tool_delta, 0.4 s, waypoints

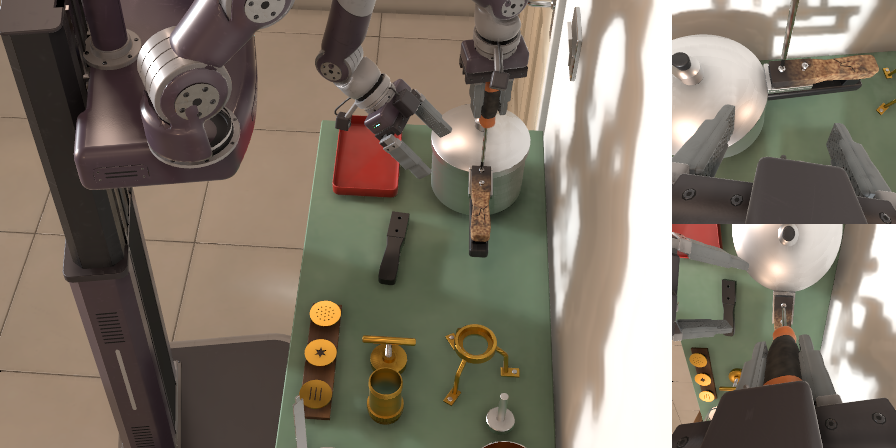R 215 1233 1294, 0 100 0, 99 0 15, 30. L 131 1357 1320, 68 67 -29, -39 1 -92, 94. Base. Camera 1534, -2 76 65, 100 2 0

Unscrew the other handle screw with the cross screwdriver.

R501500500500500610491 L500500500 B500500500
